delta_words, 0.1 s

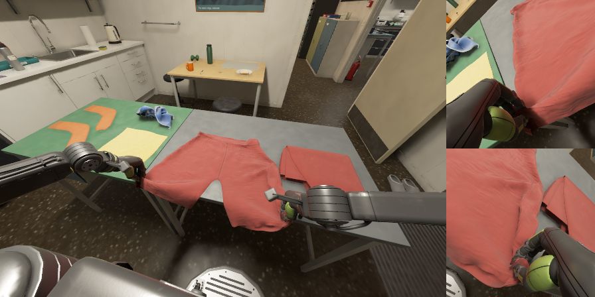R 204 497 194, -6 97 -22, 24 23 94, 0, tips 15 45 121, 23 58 126, 5 60 125, -13 53 121, -28 54 109. L -336 498 343, -3 99 -12, -25 -13 -96, 0, tips 16 -47 121, 22 -60 126, 3 -55 125, -12 -51 122, -27 -53 109. Base. Head 15 44. Camera 1333, 0 69 72, 100 0 0

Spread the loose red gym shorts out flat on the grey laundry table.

R right 1 down 4 near 2 tipaway 0t505531481i496476489m500487494r500499500l500500500 L left 1 down 4 near 1 tipaway 0t504469480i498527488m502510495r500500500l500499500
